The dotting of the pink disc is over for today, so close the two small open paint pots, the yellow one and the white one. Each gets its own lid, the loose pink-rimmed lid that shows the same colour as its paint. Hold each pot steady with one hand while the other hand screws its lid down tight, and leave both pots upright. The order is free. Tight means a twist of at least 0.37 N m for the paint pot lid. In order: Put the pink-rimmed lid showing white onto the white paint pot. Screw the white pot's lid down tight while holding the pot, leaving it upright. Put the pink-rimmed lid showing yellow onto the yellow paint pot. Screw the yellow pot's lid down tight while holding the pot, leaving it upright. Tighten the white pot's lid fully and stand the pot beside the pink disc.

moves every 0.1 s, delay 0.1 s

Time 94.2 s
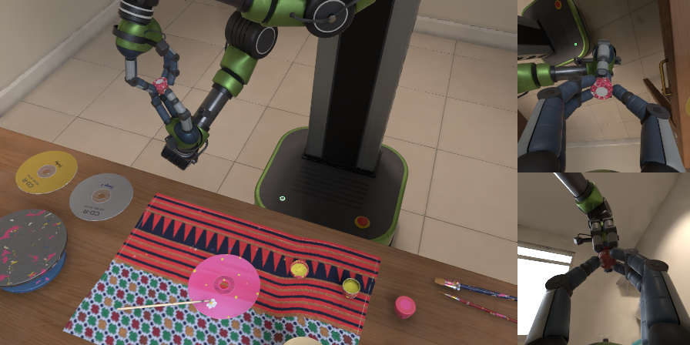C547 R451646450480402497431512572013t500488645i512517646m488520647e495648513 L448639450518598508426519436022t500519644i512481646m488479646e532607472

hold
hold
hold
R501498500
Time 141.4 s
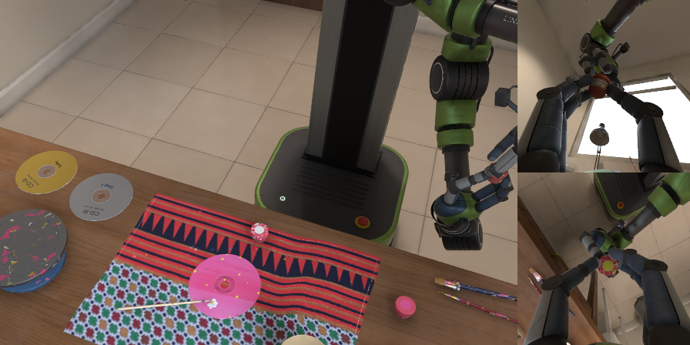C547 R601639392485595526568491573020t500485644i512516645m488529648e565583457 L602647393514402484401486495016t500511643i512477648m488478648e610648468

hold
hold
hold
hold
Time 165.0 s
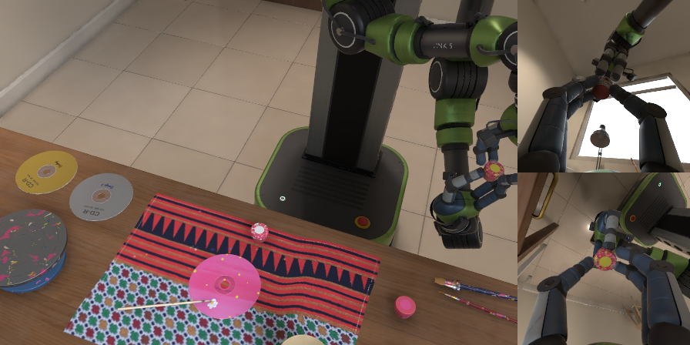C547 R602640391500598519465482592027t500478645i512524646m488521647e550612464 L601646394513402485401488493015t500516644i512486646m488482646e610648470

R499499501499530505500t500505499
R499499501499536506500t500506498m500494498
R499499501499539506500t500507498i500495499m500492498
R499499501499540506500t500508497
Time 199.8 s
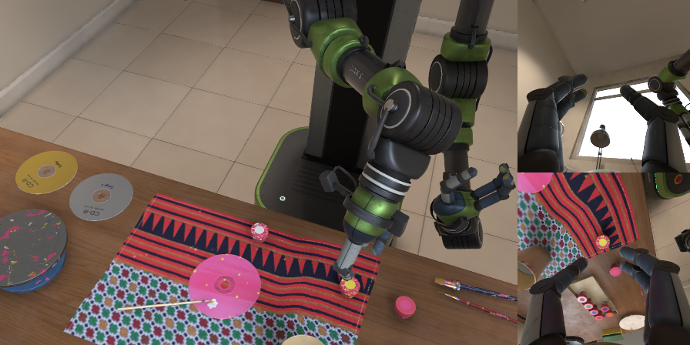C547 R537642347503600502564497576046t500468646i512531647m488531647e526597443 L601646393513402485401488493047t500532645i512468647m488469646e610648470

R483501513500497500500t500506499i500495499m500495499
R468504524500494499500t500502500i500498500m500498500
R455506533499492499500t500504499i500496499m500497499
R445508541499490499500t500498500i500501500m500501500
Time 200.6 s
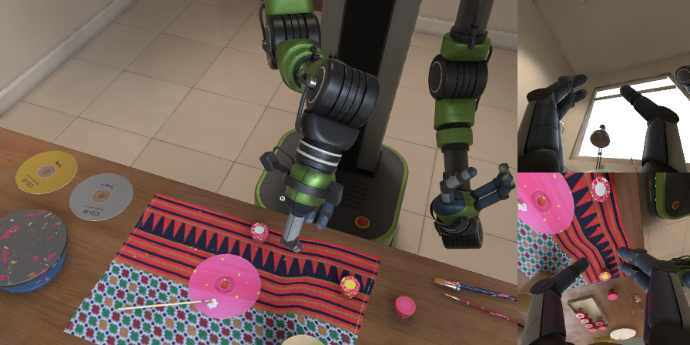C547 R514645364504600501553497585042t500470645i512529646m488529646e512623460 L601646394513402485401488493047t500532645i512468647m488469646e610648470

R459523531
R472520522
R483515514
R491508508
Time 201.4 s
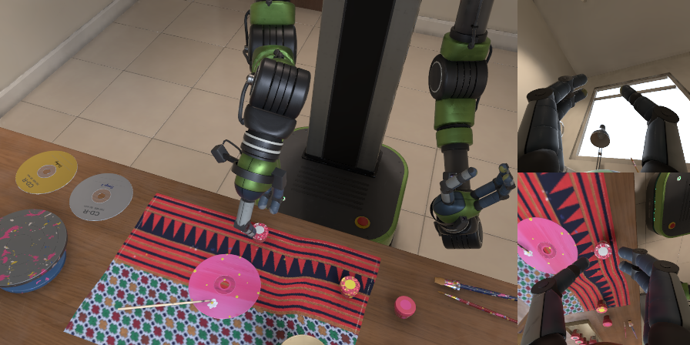C547 R500653375504600502549497587042t500470646i512529646m488529647e506631469 L601646393513402485401488493047t500532645i512468647m488469646e610648470

hold
hold
R500500500
hold
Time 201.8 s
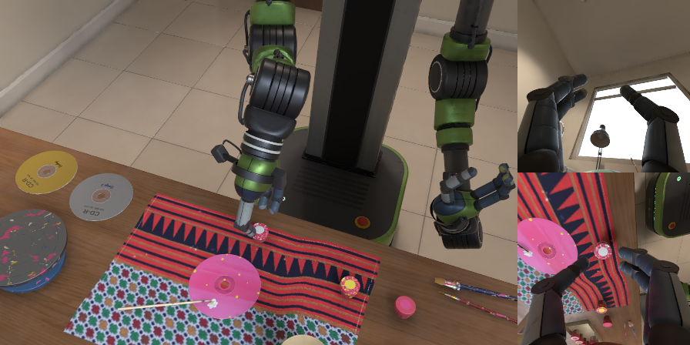C547 R500653375504600502549497587042t500470646i512529646m488529647e506631469 L601646393513402485401488493047t500532645i512468647m488469646e610648470

hold
hold
R500505501
R500512501
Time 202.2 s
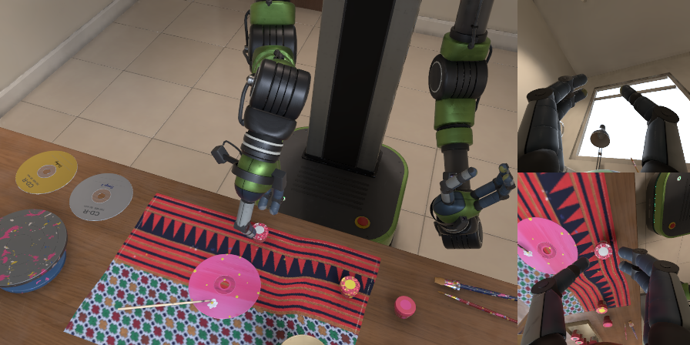C547 R500653375504600502549497587042t500470646i512529646m488529647e506631469 L601646393513402485401488493047t500532645i512468647m488469646e610648470

R500519501
R500522500
R499520500
R499515500
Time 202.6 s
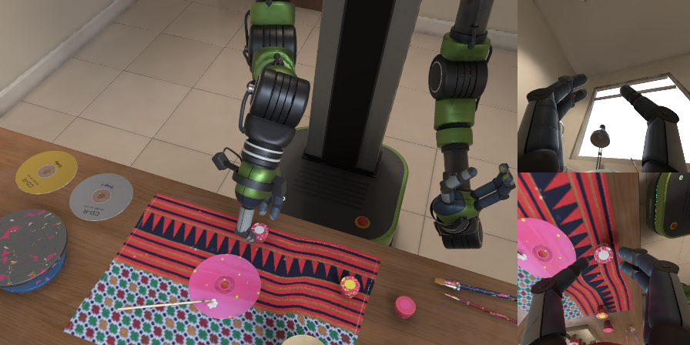C547 R500659374504600502549497587042t500470646i512529646m488529647e506632470 L601646393513402485401488493047t500532645i512468647m488469646e610648470

hold
R500504501
hold
hold
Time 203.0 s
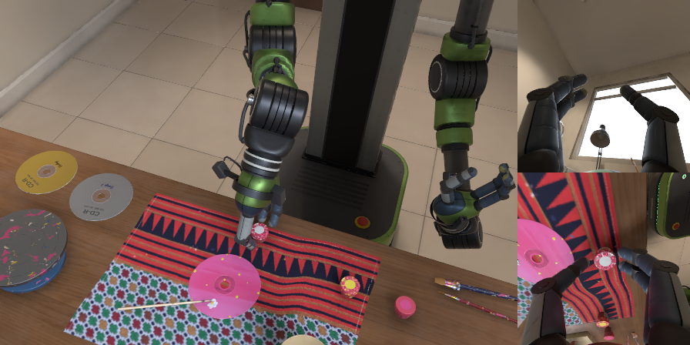C547 R500662374504600502549497587042t500470646i512529646m488529647e506632471 L601646393513402485401488493047t500532645i512468647m488469646e610648470

hold
Rt500504500i500496500m500496500
Rt500505500m500495500
Rt500505500i500496500m500495500
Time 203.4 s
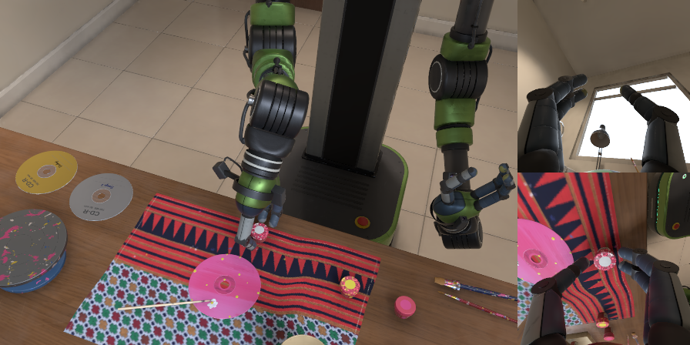C547 R500662374504600502549497587039t500472646i512527646m488528647e506632471 L601646393513402485401488493047t500532645i512468647m488469646e610648470

Rt500505500i500496500m500495500
Rt500505500i500496500m500495500
Rt500505500i500496500m500495500
Rt500502500i500499500m500495500
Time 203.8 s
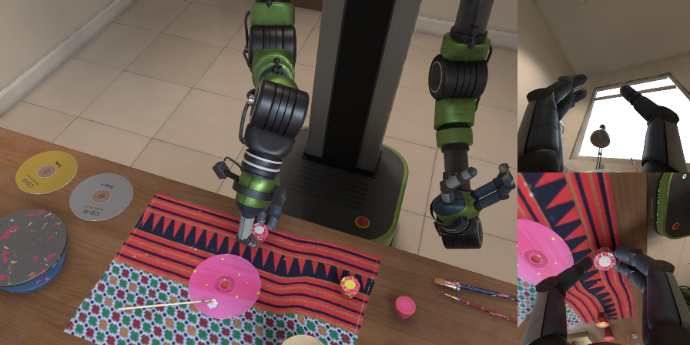C547 R500662374504600502549497587028t500478646i512523646m488522647e506632471 L601646393513402485401488493047t500532645i512468647m488469646e610648470

Rt500500499i500501500m500495500
Rt500504498i500498499m500498499
Rt500508498i500495499m500497499
Rt500506499i500497500m500499499
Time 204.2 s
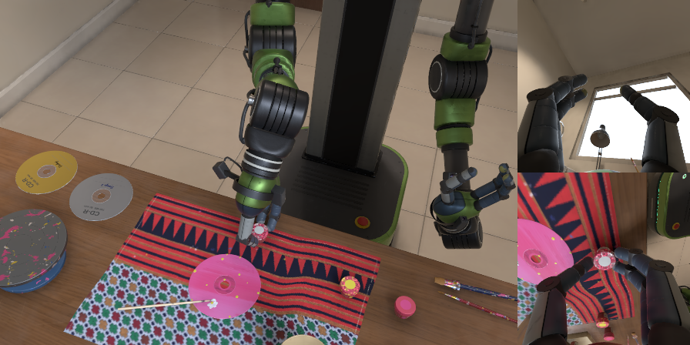C547 R500662374504600502549497587026t500478645i512523646m488520647e506632471 L601646393513402485401488493047t500532645i512468647m488469646e610648470

Ri500496499m500497499
Rt500505499i500495499m500495499
Ri500494498m500495498
hold
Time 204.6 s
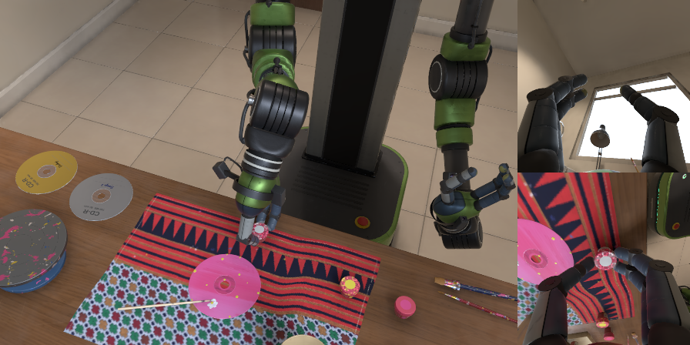C547 R500662374504600502549497587025t500479645i512523647m488520647e506632471 L601646393513402485401488493047t500532645i512468647m488469646e610648470

hold
hold
hold
R500497501
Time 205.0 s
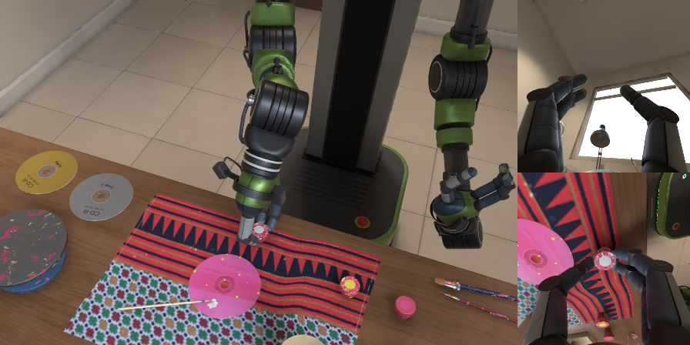C547 R500662374504600502549497587025t500479646i512523646m488520646e506632471 L601646393513402485401488493047t500532645i512468647m488469646e610648470

R500492501
R500486501
R499477501
R499472501
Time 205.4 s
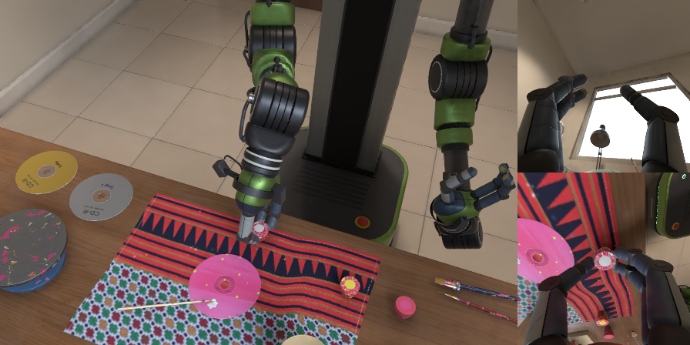C547 R500660374504600502549497587025t500479646i512523646m488520646e506632470 L601646393513402485401488493047t500532645i512468647m488469646e610648470

R499474501
R500481501
hold
hold
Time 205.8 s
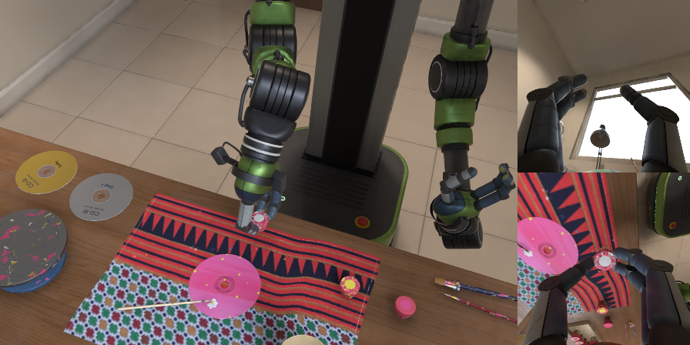C547 R500653374504600502549497587025t500479646i512523646m488520646e506630468 L601646393513402485401488493047t500532645i512468647m488469646e610648470

hold
hold
hold
hold
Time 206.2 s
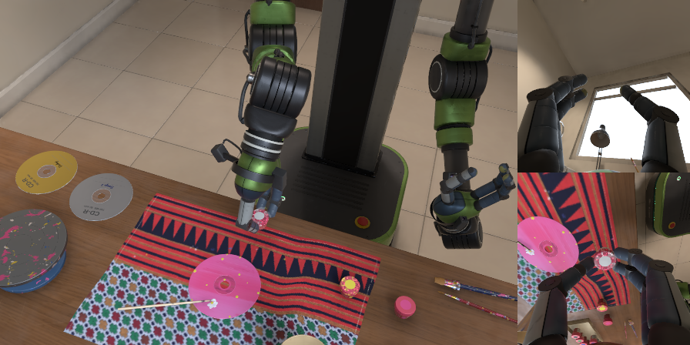C547 R500652374504600502549497587025t500479646i512523646m488520646e506630468 L601646393513402485401488493047t500532645i512468647m488469646e610648470

hold
hold
hold
hold
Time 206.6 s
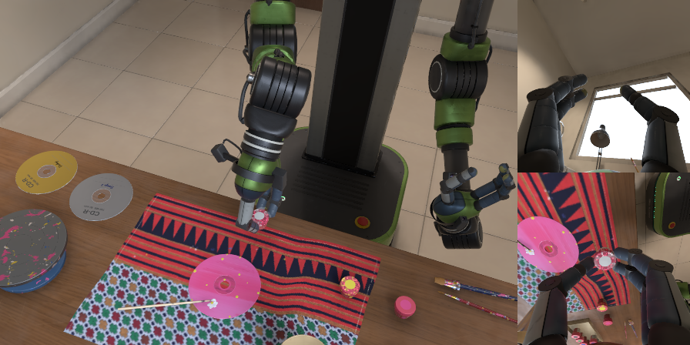C547 R500652374504600502549497587025t500479646i512523646m488520646e506630468 L601646393513402485401488493047t500532645i512468647m488469646e610648470

hold
hold
hold
hold
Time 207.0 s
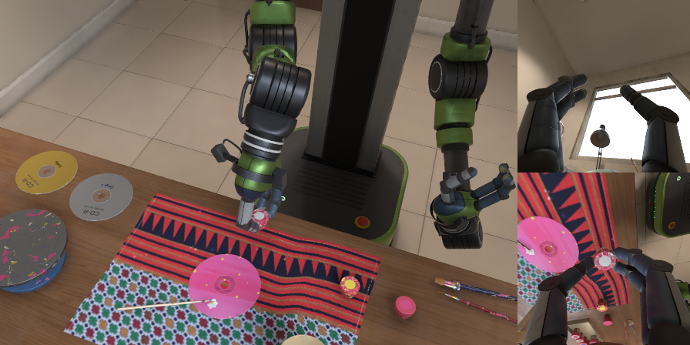C547 R500652374504600502549497587025t500479646i512523646m488520646e506630468 L601646393513402485401488493047t500532645i512468647m488469646e610648470

hold
hold
hold
hold
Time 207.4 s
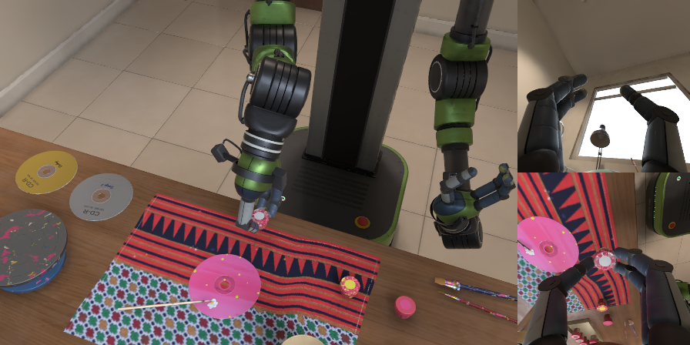C547 R500652374504600502549497587025t500479646i512523646m488520646e506630468 L601646393513402485401488493047t500532645i512468647m488469646e610648470

hold
hold
hold
hold
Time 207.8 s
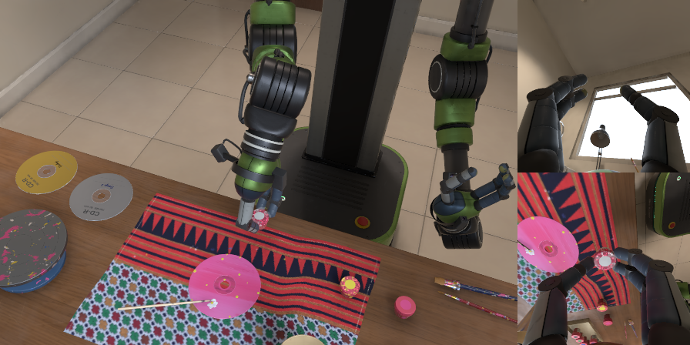C547 R500652374504600502549497587025t500479646i512523646m488520646e506630468 L601646393513402485401488493047t500532645i512468647m488469646e610648470

R505492502500499500500 Lt500499500i500502500m500501500
R512483503t500506498m500497500 L499499501t500495499i500504499m500504499
R524468505 Lt500499500i500501500m500501500
R534456507501499501500 Lt500496500i500504500m500503500
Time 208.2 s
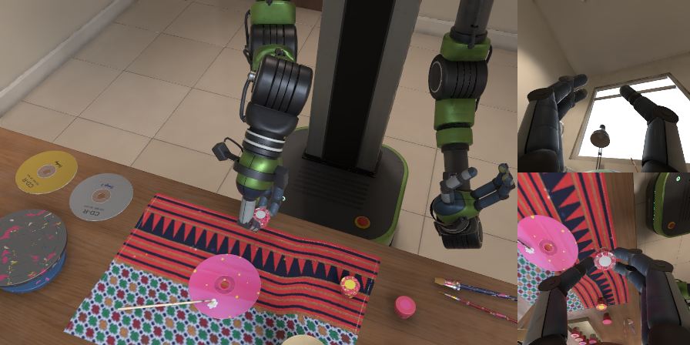C547 R502650374504600502548497587025t500479645i512523646m488520647e508629467 L601646393513402485401488493042t500530645i512471646m488471646e610648470

R542447509501498501500 Lt500501501i500500501m500500501
R549444510 Li500501500
R557451511501498501500 Li500499500
R566462512502498501500
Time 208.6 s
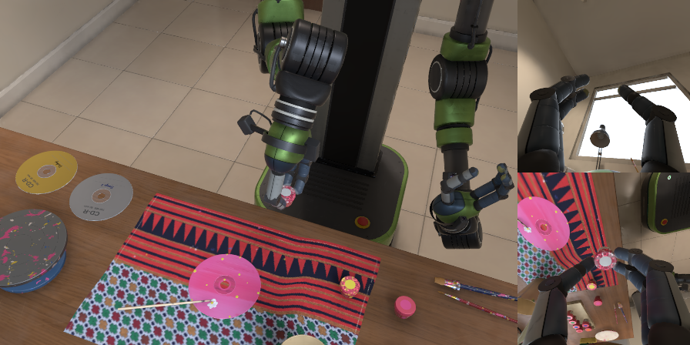C547 R515635377503600502547497588025t500480645i512523646m488520647e515625462 L601646393513402485401488493042t500530646i512472647m488471647e610648470

R575477514502497501500
R582487515502497501500
R586495516502497501500
R588497516502497501500
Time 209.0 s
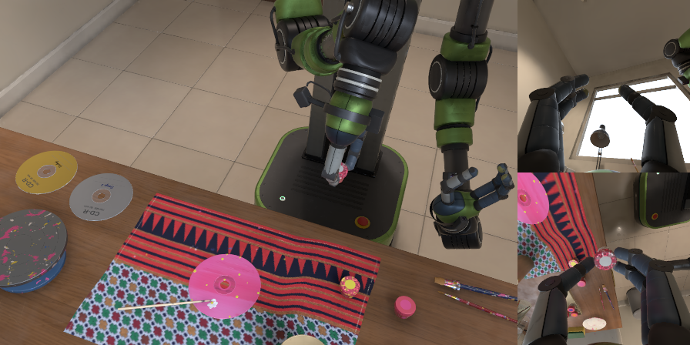C547 R537627380501600504545496589025t500480645i512523646m488520647e527621461 L601646393513402485401488493042t500530646i512471647m488471647e610648470

R588499516502496501500
R588499516502496501500
R586501516503496501500
R584502516503497502500
